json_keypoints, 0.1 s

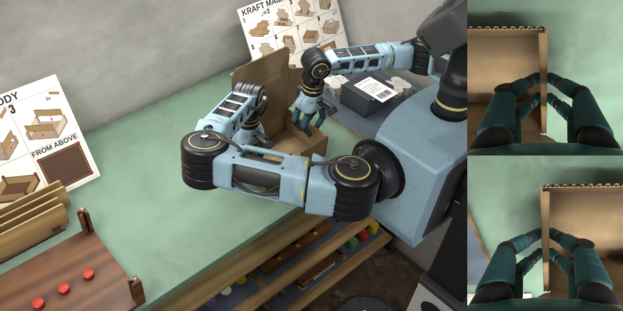R 475 -93 861, 0 0 -100, -1 100 0, 2, tips 19 -9 130, 19 10 131, -19 10 131, -19 -9 131. L 473 135 864, -1 1 -100, -1 100 1, 3, tips 19 7 131, 19 -12 131, -19 -11 131, -19 7 130. Base. Camera -273 770 1808, 57 -45 -69, -62 -79 0
{"right": {"points": [474.8, -93.0, 981.1, 474.7, -103.8, 861.0, 474.4, -81.3, 861.1], "thumb": [18.9, -8.8, 129.7], "index": [18.6, 9.9, 130.8], "middle": [-18.6, 10.1, 131.1], "ring": [-18.6, -8.6, 131.0]}, "left": {"points": [474.0, 134.7, 984.0, 472.9, 146.6, 864.1, 473.1, 124.1, 864.0], "thumb": [18.7, 7.2, 130.8], "index": [18.6, -11.6, 130.8], "middle": [-18.6, -11.1, 130.8], "ring": [-18.6, 7.5, 130.2]}, "base": [0.0, 0.0, 0.000]}

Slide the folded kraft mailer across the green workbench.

{"right": {"points": [472.3, -90.4, 982.4, 472.3, -100.3, 862.4, 472.1, -80.3, 862.5], "thumb": [18.8, 17.4, 112.1], "index": [18.6, -30.6, 98.1], "middle": [-18.6, -30.3, 97.5], "ring": [-18.6, 30.5, 99.0]}, "left": {"points": [471.1, 137.0, 984.7, 470.7, 147.5, 864.7, 470.8, 127.5, 864.6], "thumb": [18.7, -18.9, 115.5], "index": [18.6, 29.7, 99.7], "middle": [-18.6, 29.7, 99.2], "ring": [-18.6, -32.5, 92.3]}, "base": [5.0, -4.1, 0.000]}
